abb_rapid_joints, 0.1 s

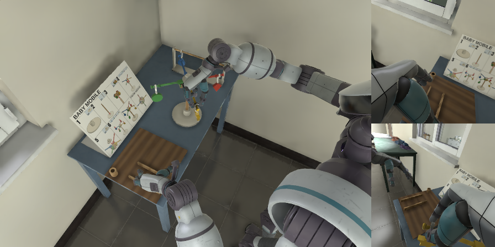R joints 58 37 -40 105 81 -78 -4, 623 -62 308, -29 18 -94, 54 84 0, 8, tips 21 36 153, 24 73 155, 9 54 85. L joints 3 29 -1 135 13 -73 90, 547 262 222, 43 -54 -72, -63 -75 19, 119, tips 21 14 152, 30 -130 154, 6 -130 154. Torso joints 528. Base. Camera 172 507 1251, 36 -41 -84, -73 -68 2
T_ROB_R: MoveAbsJ [57.7,37.0,-39.9,104.8,80.5,-78.0,-3.9], vmax, fine, tool0;
T_ROB_R: g_MoveTo 7.6;
T_ROB_R: Set_thumb [21.4,35.8,153.0];
T_ROB_R: Set_index [23.9,73.4,155.2];
T_ROB_R: Set_middle [8.7,54.2,85.0];
T_ROB_L: MoveAbsJ [2.9,29.3,-0.7,134.6,13.4,-72.9,90.0], vmax, fine, tool0;
T_ROB_L: g_MoveTo 119.0;
T_ROB_L: Set_thumb [21.4,13.5,151.9];
T_ROB_L: Set_index [29.9,-129.6,153.6];
T_ROB_L: Set_middle [5.8,-130.1,154.5];
Set_torso [528.0];
Set_base [0.0,0.0,0.0];

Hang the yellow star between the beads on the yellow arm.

T_ROB_R: MoveAbsJ [57.7,37.0,-39.8,104.5,80.6,-78.0,-4.2], vmax, fine, tool0;
T_ROB_R: g_MoveTo 0.0;
T_ROB_R: Set_thumb [22.3,40.8,152.0];
T_ROB_R: Set_index [24.9,68.1,153.8];
T_ROB_R: Set_middle [8.7,53.9,85.0];
T_ROB_L: Set_thumb [21.3,13.5,151.9];
